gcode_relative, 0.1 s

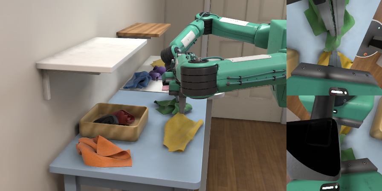R 505 12 863, -27 48 -83, 87 50 0, 2. L 486 84 842, 1 -9 -100, -100 -10 -1, 0. Base. Camera 376 1408 1328, 19 -93 -31, -98 -21 1

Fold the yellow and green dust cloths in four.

T1 G91 G1 X0.1 Y-0.9 Z-0.8 A1.2 B0.6 C0.4 S0.0
T2 G91 G1 X0.5 Y-2.8 Z-3.5 A1.1 B-0.2 C0.0 S0.0
